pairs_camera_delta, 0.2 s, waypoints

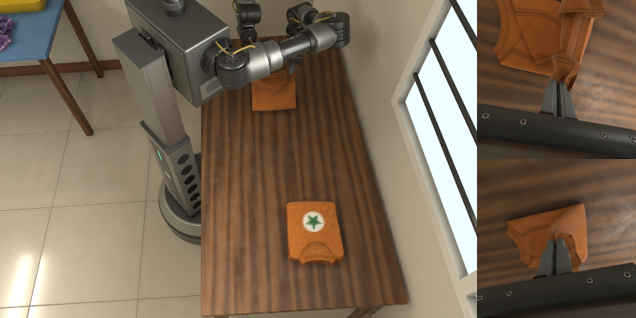R 233 -393 1722, -2 56 83, 5 83 -56, 4. L 79 -387 1725, 22 60 77, 3 79 -62, 3. Base. Camera 1427, -4 -53 -85

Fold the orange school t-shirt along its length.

R: position x=+0 y=-15 z=+21 rotation rx=-0.9 ry=+0.3 rz=-0.8 grip=-2 | L: position x=-1 y=-15 z=+23 rotation rx=-0.9 ry=+0.6 rz=-0.3 grip=-2 | base forward=+0 left=+0 turn_left=+0.0
